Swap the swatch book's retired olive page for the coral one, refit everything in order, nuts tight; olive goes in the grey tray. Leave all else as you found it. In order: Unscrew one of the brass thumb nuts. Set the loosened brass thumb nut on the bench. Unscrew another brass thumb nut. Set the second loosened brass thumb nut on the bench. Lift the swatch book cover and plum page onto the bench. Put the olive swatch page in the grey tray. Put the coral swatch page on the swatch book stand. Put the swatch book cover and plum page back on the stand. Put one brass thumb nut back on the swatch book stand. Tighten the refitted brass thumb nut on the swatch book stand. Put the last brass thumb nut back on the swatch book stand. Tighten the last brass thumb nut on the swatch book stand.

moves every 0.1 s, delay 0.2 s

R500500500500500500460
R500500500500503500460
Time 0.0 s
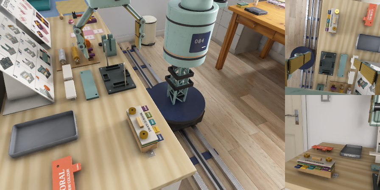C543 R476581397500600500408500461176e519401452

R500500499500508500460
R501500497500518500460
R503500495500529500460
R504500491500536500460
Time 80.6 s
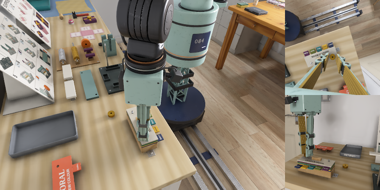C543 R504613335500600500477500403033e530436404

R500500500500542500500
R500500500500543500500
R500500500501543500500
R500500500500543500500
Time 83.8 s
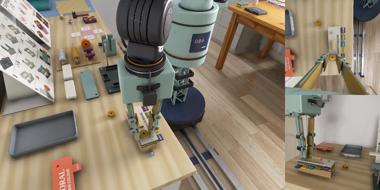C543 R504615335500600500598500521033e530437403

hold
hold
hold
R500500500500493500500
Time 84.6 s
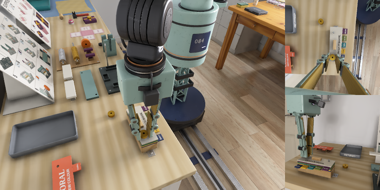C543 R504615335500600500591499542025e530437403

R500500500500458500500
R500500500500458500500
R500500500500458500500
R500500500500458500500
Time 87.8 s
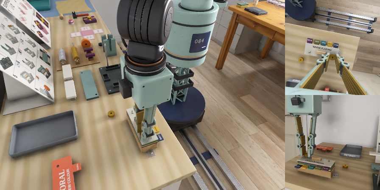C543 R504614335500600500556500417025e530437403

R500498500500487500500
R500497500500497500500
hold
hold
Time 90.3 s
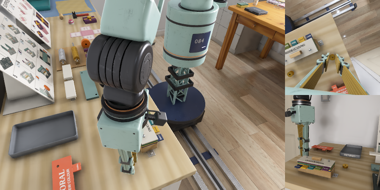C543 R495627314500600500483500401025e524459391

R500502500
R500501500500500500500
hold
hold
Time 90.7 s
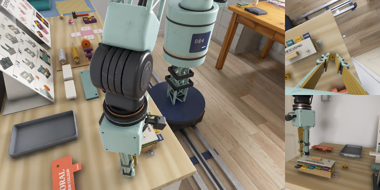C543 R495629314500600499483500401034e524459390

hold
R500495500
R500489500
R500475500
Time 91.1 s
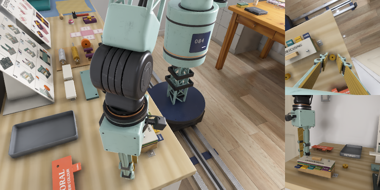C543 R495629314500600500483500401038e524459391

R500465500
R500461500
R500466500501500500528
R501478503501504500500
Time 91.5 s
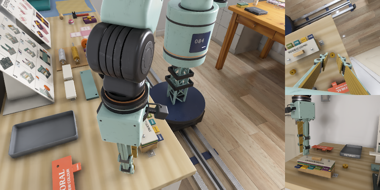C543 R495616314500600499483499401038e526451395

R503487510501510500500
R505496524500522500500
R508499538500533499500
R511499551500539499500
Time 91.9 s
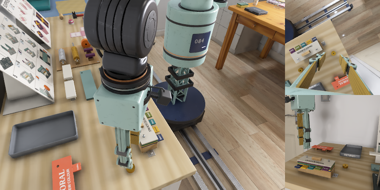C543 R496610318499600499468499405066e527444399

R513499555501541499500
R513500553502540499500
R511500546502537499500
R507500532502527499500
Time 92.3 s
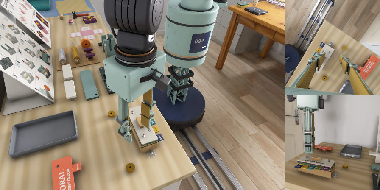C543 R500610340500600498422498438066e528432408

R504501517502516499500
R501507506503507499500
R501513501
R500519499
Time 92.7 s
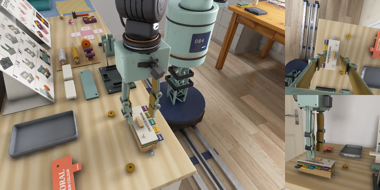C543 R502611349500600499407499462066e528429411

R500521500
R500516500
R500508500499500501478
hold
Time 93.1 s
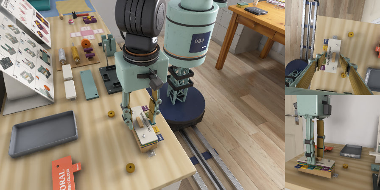C543 R502618349500600501408501462066e526434407

R500501500
hold
hold
hold
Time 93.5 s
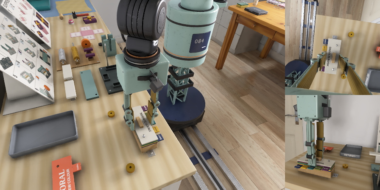C543 R502619349499600500407499462055e526434407

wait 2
R500496500
R500491500
R500482500
R500478500
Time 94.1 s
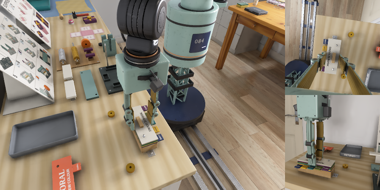C543 R502617349499600500407499462055e527433408

R496480499
R489489496
R474496490501500499500
R460500484
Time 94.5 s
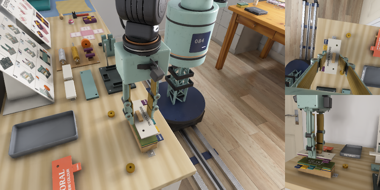C543 R500610348499600499408499462055e527429411

R452505481
R454512482
R467522487
R480532493
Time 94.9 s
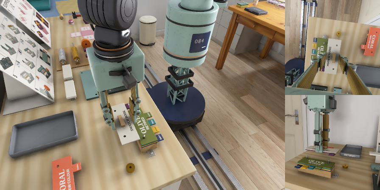C543 R483611341502600502408502462055e516438409

R493536497
R498533499
R501526500
R501519501
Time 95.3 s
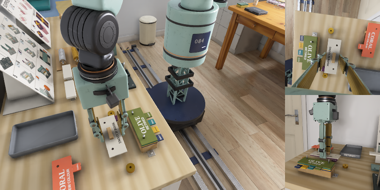C543 R478625339501600501407501462055e511448403

R501510500
R501505500500500500511
R500502500500500500500
hold
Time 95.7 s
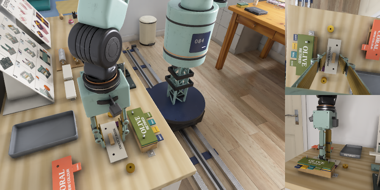C543 R478630339500600500407500462055e511451401

hold
hold
hold
R501496500
R501489500
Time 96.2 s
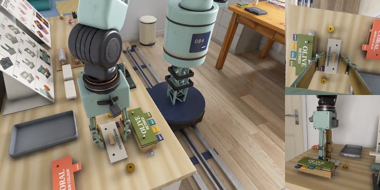C543 R478630339500600500407500462066e511451401

R500475500
R500463500
R505459501
R512464501
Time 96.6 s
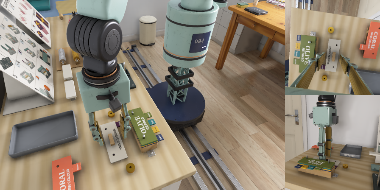C543 R478621339500600500407500462066e513445405

R529477502
R544487503
R554496504
R551499504
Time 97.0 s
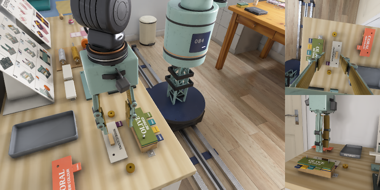C543 R489611340500600499407499462066e521435409

R538501503
R521501502
R507507501
R502514501
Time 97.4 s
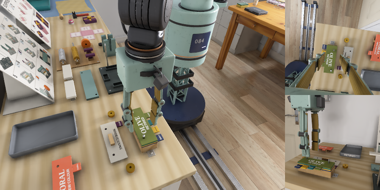C543 R504610342498600499408498462066e531431408

R500521500
R499522500
R499516500
R500509499
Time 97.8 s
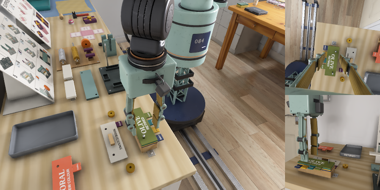C543 R505618342500600500407500462066e529436404

hold
R500501500
hold
R500500500500500500478
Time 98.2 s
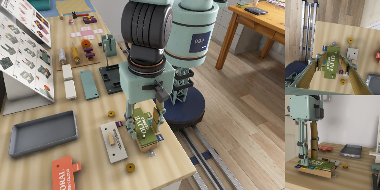C543 R505620342500600500407500462066e529437403

hold
hold
hold
hold
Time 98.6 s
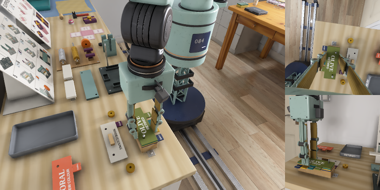C543 R505620342500600500407500462055e529437403

hold
R500495500
R500490500
R500481501
R499477500
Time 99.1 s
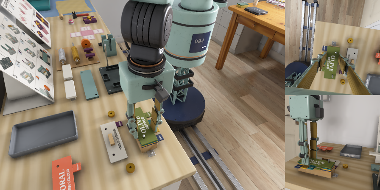C543 R505618342500600500407500462054e529436404

R496480500500501500500
R490489500500504500500
R476496501501509500500
R461498501500515500500
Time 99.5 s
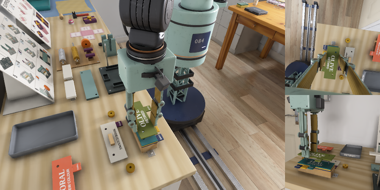C543 R503611342500600500407499464054e529431408

R449500501500522499500
R443501502500527500500
R441501503500529501500
R440501502500529502500
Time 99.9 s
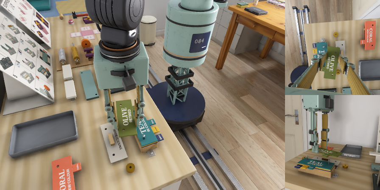C543 R484610342501600501400501493054e518435410

R440500502499529502500
R441500502500529502500
R441500502500529502500
R441501502500529502500
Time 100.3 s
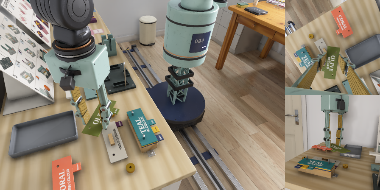C543 R460610342502600501406501534054e504442412

R440504502499529502500
R441506502499529502500
R441512502499529502500
R441518502500528502500
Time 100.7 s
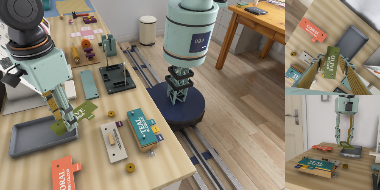C543 R436611343502600501428501570054e490452414

R446520501500524502500
R453519501499519503500
R468514500499512503500
R483511500499506503500
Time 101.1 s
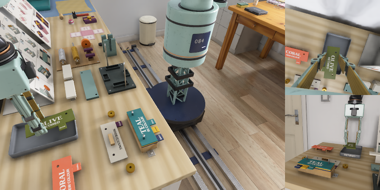C543 R413618343502600501457500590054e477467415

R494506500
R499503500499501502500
hold
R501500499500500500500
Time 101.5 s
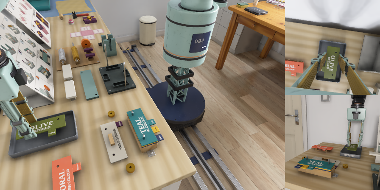C543 R409621343500600500462500593054e474470415

hold
hold
R502505500
R503511500
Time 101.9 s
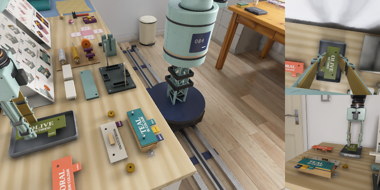C543 R409621343500600500462500593054e475470415

R503517499
R501518499
R500513499
R500508500500500500510
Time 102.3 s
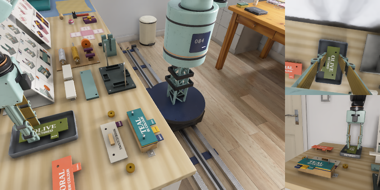C543 R410627343500600500462500593054e474473413

R500502500500501500509
hold
hold
hold
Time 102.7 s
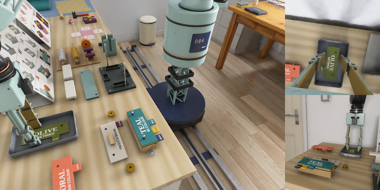C543 R410629343500600501463500593064e474475413

hold
R500495500
R500489500
R500480500
R501477500500499500504
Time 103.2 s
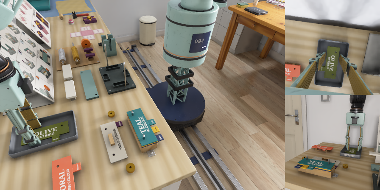C543 R410627343500600500463500593064e474473413

R503480497500496500500
R507487491500491500500
R517496479500480500500
R527499467501469500500
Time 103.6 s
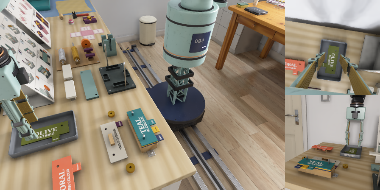C543 R411619341500600500457500591068e476468414

R534500458501462500500
R538501453500460500500
R539501452500459500500
R539500452499458500500
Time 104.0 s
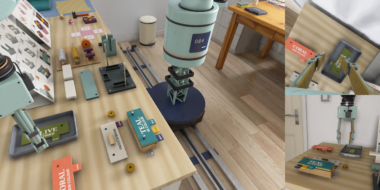C543 R424619326500600501419500559068e485472405

R539501452499458500500
R538501453499459500500
R536502455499461500500
R531505461499465499500
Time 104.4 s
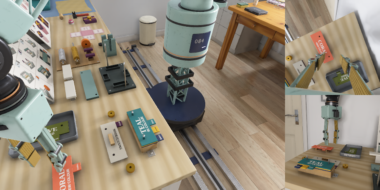C543 R441619306499600501400499502068e496479395

R522506473499475499500
R512506485499485499500
R504505495
R500502499
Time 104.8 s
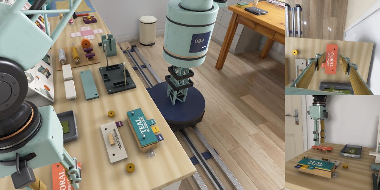C543 R451621295500600502407500464068e502487388

hold
R499500500499500500500
hold
hold
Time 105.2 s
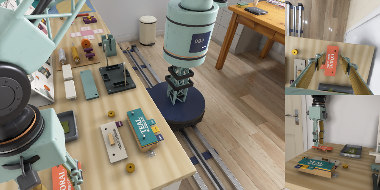C543 R451622294500600500407500463068e502487388

R501505500500499500500
R502510499
R502511499500499500500
R501507500
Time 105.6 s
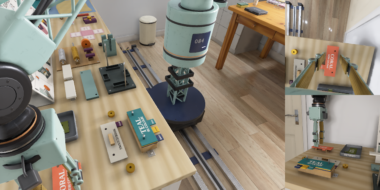C543 R451623294500600500407500462068e502488388

R501503500
R500502500
hold
R500500500500500500476
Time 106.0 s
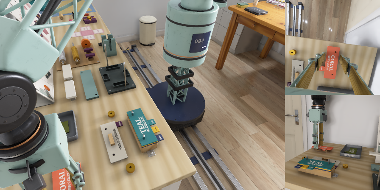C543 R452625294500600500408500462068e502489387

hold
R500500500
hold
hold
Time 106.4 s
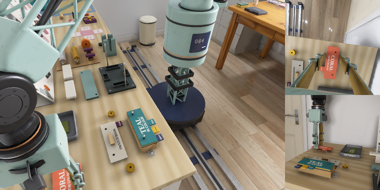C543 R452625294500600500408500462055e502489387

hold
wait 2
R500493500
R501484500
R503469503
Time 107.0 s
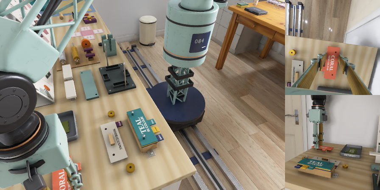C543 R451625294500600500408500462054e502488387

R507463507
R518467516
R530480525
R539493532
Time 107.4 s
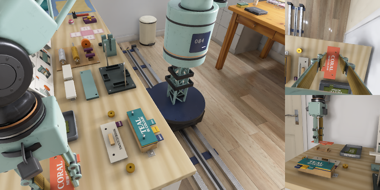C543 R455612297500600499408499462054e505475391

R543496537
R545499539
R545499539
R546499539
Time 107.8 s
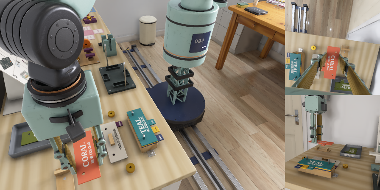C543 R471610312498600498408498462054e514454398

R545500538
R545500539
R544500538
R541502535
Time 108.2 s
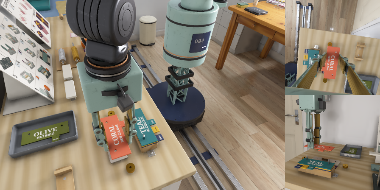C543 R490610328498600498408498462054e523439404

R535503530
R524506520502500498500
R513506511
R504505504
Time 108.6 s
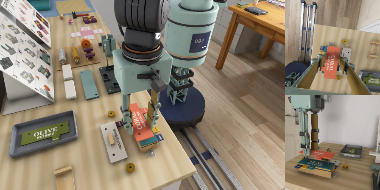C543 R504611341499600498408498462054e530432408

hold
R500501499
hold
hold
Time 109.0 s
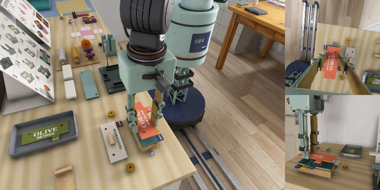C543 R505612342500600500408500462054e530432407

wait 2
R500502500
R500504500
R500505500
R500505500
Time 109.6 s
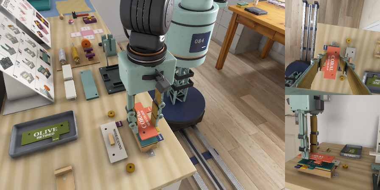C543 R505613342500600500408500462054e530433407

R500505500
R500506500
R500505500
R500505500
